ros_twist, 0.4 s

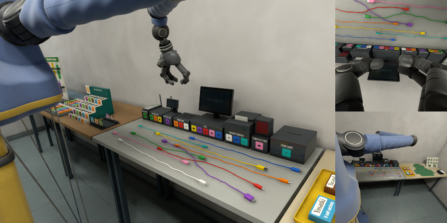R 580 -504 347, 33 -6 -94, 17 98 0, 35, tips 0 -30 158, 15 28 160, -15 28 160. Base. Camera -368 -1119 570, 77 57 -31, 57 -82 -9

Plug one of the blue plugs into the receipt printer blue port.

twist: {linear: {x: -0.005, y: -0.211, z: -0.114}, angular: {x: 0.02, y: 0.12, z: 0.00}}
gripper: {position: 0.036}
thumb: {thumb_x: 0.000, thumb_y: 0.000, thumb_z: 0.000}
index: {index_x: 0.000, index_y: 0.000, index_z: 0.000}
middle: {middle_x: 0.000, middle_y: 0.000, middle_z: 0.000}
cmd_vel: {linear: {x: 0.000, y: 0.000}, angular: {z: 0.000}}
